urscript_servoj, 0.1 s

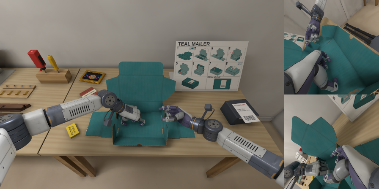R joints 18 48 -50 97 139 -16 9, 505 -96 95, 0 100 -3, 94 -1 -35, 45, tips 15 3 124, 17 83 126, 6 44 74, -10 40 66, -22 39 60. L joints 55 33 -80 87 88 -51 -49, 492 48 9, 2 0 -100, 2 100 0, 40, tips 15 -9 115, 15 -85 116, 6 -43 74, -10 -40 66, -21 -39 59. Torso joints 692. Base. Head 0 48. Camera 122 1 652, 67 0 -74, 0 -100 0
servoj([0.3228, 0.8419, -0.8792, 1.6909, 2.4259, -0.2736, 0.1564]) # right
rq_move(135) # right
set_thumb([0.015, 0.003, 0.124]) # right
set_index([0.017, 0.083, 0.126]) # right
set_middle([0.006, 0.044, 0.074]) # right
set_ring([-0.010, 0.040, 0.066]) # right
set_little([-0.022, 0.039, 0.060]) # right
servoj([0.9567, 0.5788, -1.4016, 1.5193, 1.5385, -0.8819, -0.8541]) # left
rq_move(150) # left
set_thumb([0.015, -0.009, 0.115]) # left
set_index([0.015, -0.085, 0.116]) # left
set_middle([0.006, -0.043, 0.074]) # left
set_ring([-0.010, -0.040, 0.066]) # left
set_little([-0.021, -0.039, 0.059]) # left
set_torso([0.692])
set_base([0.000, 0.000, 0.0000])
set_head([0.0025, 0.8384])

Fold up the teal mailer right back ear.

servoj([0.3076, 0.8113, -0.8695, 1.6398, 2.4275, -0.3032, 0.1431]) # right
rq_move(124) # right
set_index([0.013, 0.092, 0.125]) # right
set_middle([0.006, 0.044, 0.075]) # right
set_little([-0.021, 0.038, 0.060]) # right
servoj([0.9402, 0.5566, -1.4041, 1.4686, 1.5582, -0.8800, -0.8948]) # left
rq_move(190) # left
set_thumb([0.015, -0.017, 0.116]) # left
set_index([0.014, -0.087, 0.118]) # left
set_middle([0.006, -0.044, 0.073]) # left
set_ring([-0.010, -0.040, 0.065]) # left
set_little([-0.022, -0.039, 0.059]) # left
set_torso([0.690])
set_base([0.000, 0.000, 0.0004])
